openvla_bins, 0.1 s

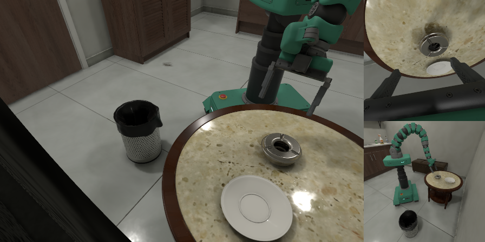R 263 -48 552, -30 91 29, 77 41 -48, 110. Camera 976, -3 -74 -67

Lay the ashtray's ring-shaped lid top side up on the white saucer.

132 140 130 125 122 125 255
